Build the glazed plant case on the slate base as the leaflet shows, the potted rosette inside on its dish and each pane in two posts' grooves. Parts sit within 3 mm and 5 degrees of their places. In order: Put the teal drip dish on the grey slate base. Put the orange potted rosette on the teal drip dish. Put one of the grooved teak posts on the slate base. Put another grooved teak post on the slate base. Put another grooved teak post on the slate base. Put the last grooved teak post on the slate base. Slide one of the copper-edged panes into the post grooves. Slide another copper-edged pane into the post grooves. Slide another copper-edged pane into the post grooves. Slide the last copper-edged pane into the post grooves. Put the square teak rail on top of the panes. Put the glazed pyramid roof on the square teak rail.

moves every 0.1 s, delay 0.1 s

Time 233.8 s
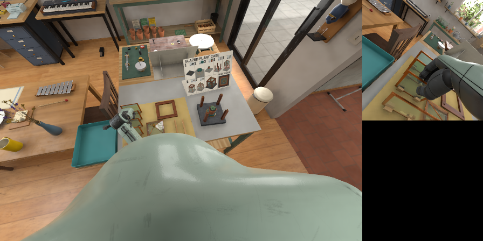C562 R414700354499600502480498598008t520542649i531570650m508569650r487548580e483656263

Rt500504500i500495500m500494500
Rt500505500i500495500
Rt500503499i500499500m500498499r500500499
Rt501510496i499496498m500495497r500500497
Rt502517493i498493496m499492495r500500496
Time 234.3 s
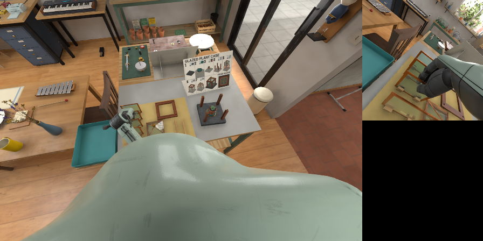C562 R414700354499600502479498598000t520545649i531565650m508564651r487548580e483656263

Rt502519492i498492496m499491494r500500496
Rt502519493i498492497m499490495r500500496
Rr500500497
R500499500r500500497
R500496500r500501497
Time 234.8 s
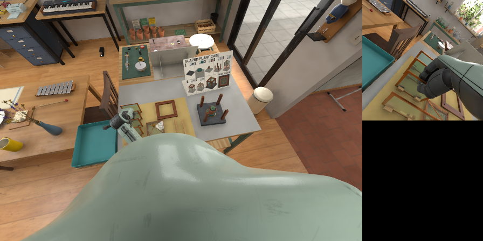C562 R414700354499600502479498598000t520547648i530564649m508564650r487549574e483656263

R500492500
R500488500r500501497
R500485500
R500483500r500501497
R500484500
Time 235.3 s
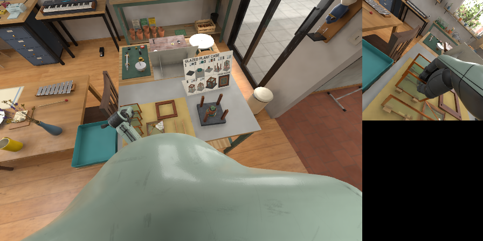C562 R414694354499600502480498598000t520547648i530564650m508564650r487550569e483656263

R500491500
R500497500r500501499
hold
hold
R513492505500504500500
R528484511501509500500
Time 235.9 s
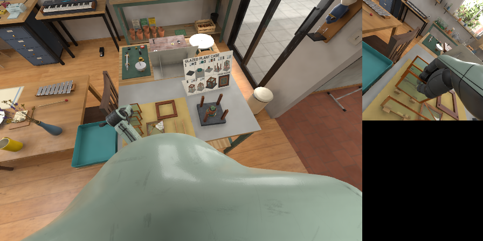C562 R414691354499600502479498598000t520547648i530564650m508563650r487551567e482656264

R539482514501512500500
R545484516500513499500
R548485516500514499500
R549486516500514500500
R549487515500514500500
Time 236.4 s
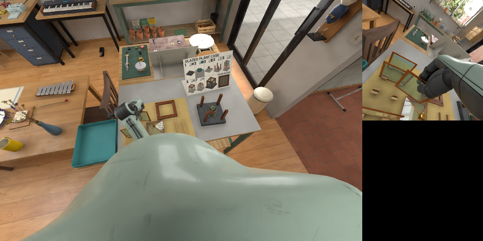C562 R434682362500600503501497600000t520547648i530564650m508563650r487551567e486656265

R549487514501514499500
R549487513501514499500
R549488513500515499500
R549488512500515499500t501518493
R549488512501515499500
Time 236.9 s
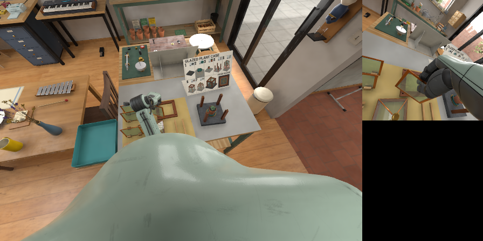C562 R461675370500600504528497596000t520547648i530564650m508563650r487551567e490656267

R549488511501515498500
R549488511500515498500
R549488510500516499500
R548488510501516499500
R547489509501516499500
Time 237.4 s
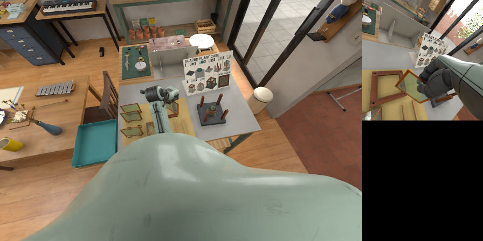C562 R489669375502600504554496584000t520547648i530564650m508563650r487551567e493655273

R547489508500517499500
R547489508500517499500
R546490507500517499500
R546490506500517498500
R545490506501517498500
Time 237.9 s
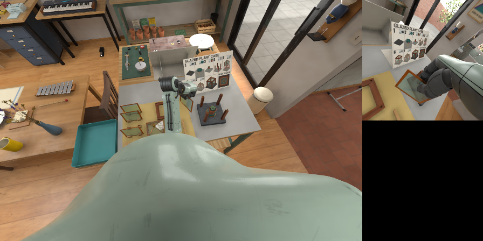C562 R515663380503600504577495563000t520547648i530564650m508563650r487551567e498652282

R544491505501517499500
R543492504500517499500
R540493504500517498500
R535495503500517498500
R525499502500514499500
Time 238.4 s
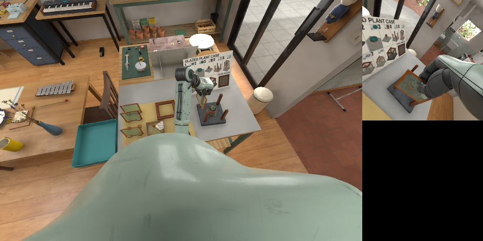C562 R539658382506600503594494535000t520547648i530564650m508563650r487551567e504647292

R516502501500510499500
R507502500500506499500
hold
hold
hold
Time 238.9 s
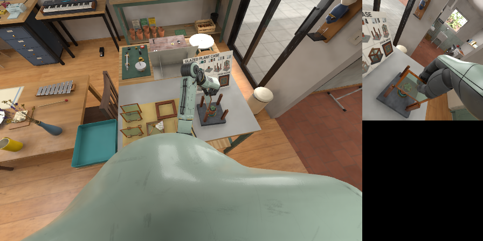C562 R547659383507600502598493519000t520547648i530564650m508563650r487551567e506645297

hold
R501503499501499500500
R501507499
R500508499501500499500
R500506500
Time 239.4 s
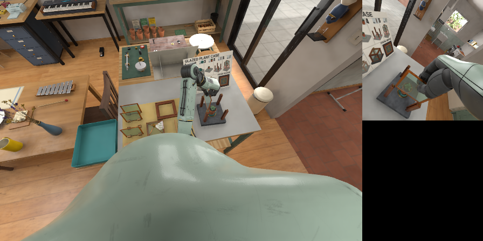C562 R547660383507600503598492519000t520547648i530564650m508563650r487551567e506646295

R500505500500500500500
R500506500
R500506500
R500506500t500517494
hold
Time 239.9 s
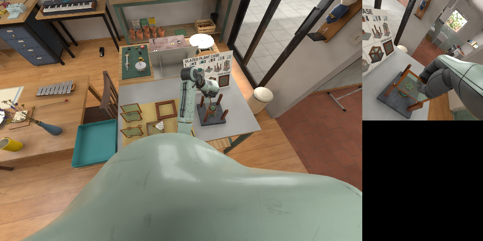C562 R547664383508600503598492519000t520547648i530564650m508563650r487551567e505647294

hold
hold
R500512500
R500526499
R499539499
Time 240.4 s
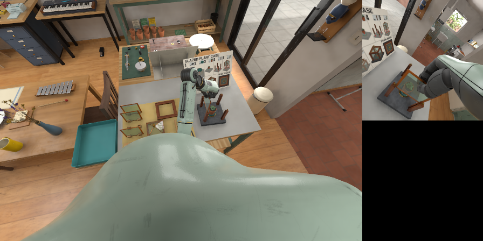C562 R547667383508600503598492519000t519547648i530564650m508563650r487551567e505647293

R499545500
R500545500
R500539500
R500529499
R499518500
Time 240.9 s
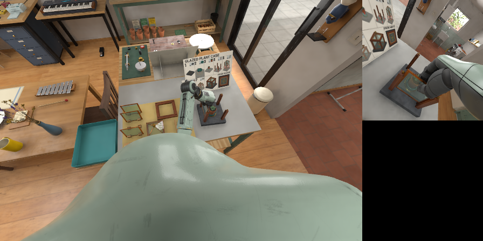C562 R547690383508600502598492519000t519547648i530564650m508563650r487551567e505650287

R500509500
R500505500
R500502500
hold
hold
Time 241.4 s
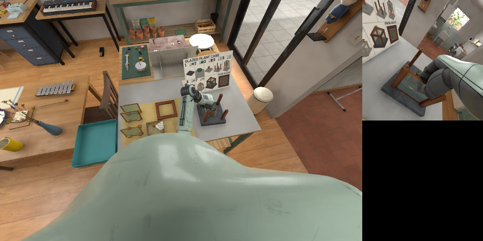C562 R547695383508600503598492519000t519547648i530564650m508563650r487551567e505651286

R500501500t500509497i499496498m500495497
Rt501500500i500499500m500499500
Rt500499500i500501500m500501500
hold
Rt499500500i500501500m500501500
Rt500499500i500501500m500501500
Rt500495500i500506500m500506500r500500501
Rt500491500i500508500m500511500r500498506
Rt500493500m500509500r500497508
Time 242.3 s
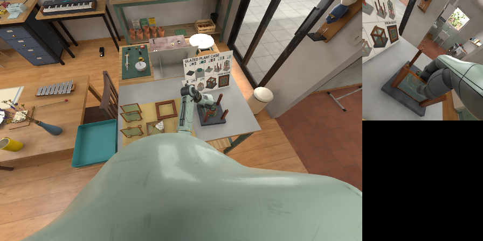C562 R547695383508600503598492519007t519542648i530569650m508568650r487551568e505651286

Rt500497500r500497508
Rm500501500r500499506
Ri501501500r500500504
hold
Rr500500502
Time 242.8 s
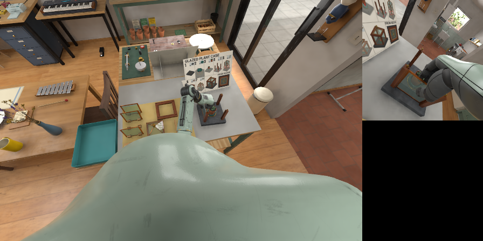C562 R547695383508600503598492519018t519537648i531575650m508575650r487548579e505651286

Rr500500501
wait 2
R500483500
R498468499500499500500t500499500i500501500m500501500
R486471494500494500500
R473483489500489501500
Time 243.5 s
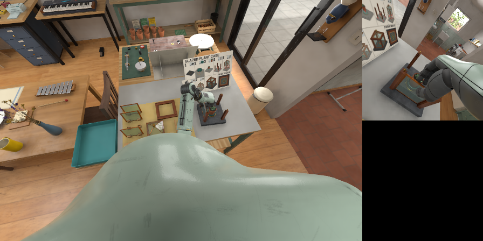C562 R547688383508600503598492520019t519537648i531575650m508575650r487548580e505650286

R464493486499486501500
R458499485499484500500
R456502484499484500500
R456503484499484501500
R455503484499484501500
